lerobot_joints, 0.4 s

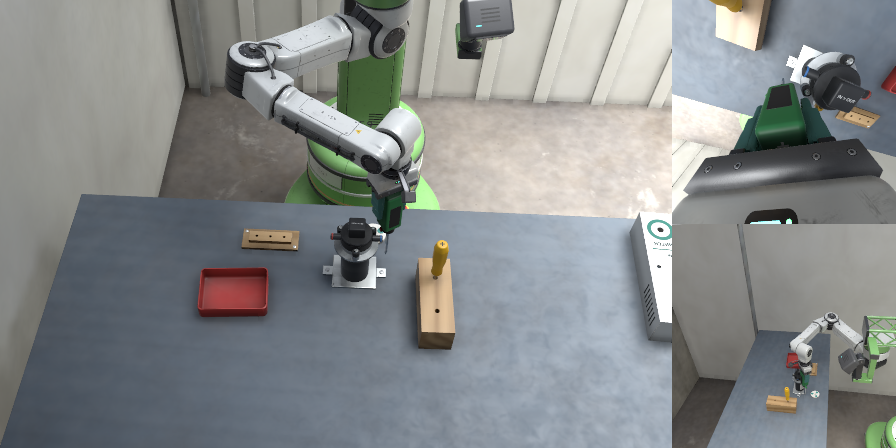R joints 52 102 -90 112 -79 86 30, 725 36 1048, 0 0 -100, 50 -87 0, 46. Torso joints 413. Base. Camera 1807 -57 2344, -62 -1 -78, -4 100 2
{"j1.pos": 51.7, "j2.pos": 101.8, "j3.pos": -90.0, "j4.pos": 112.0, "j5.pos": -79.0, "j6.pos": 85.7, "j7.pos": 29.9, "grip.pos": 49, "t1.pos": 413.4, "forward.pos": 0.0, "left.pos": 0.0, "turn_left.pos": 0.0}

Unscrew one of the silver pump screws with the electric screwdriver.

{"j1.pos": 52.0, "j2.pos": 108.0, "j3.pos": -82.5, "j4.pos": 109.4, "j5.pos": -70.6, "j6.pos": 91.0, "j7.pos": 28.8, "grip.pos": 39, "t1.pos": 413.5, "forward.pos": 0.0, "left.pos": 0.2, "turn_left.pos": 0.0}
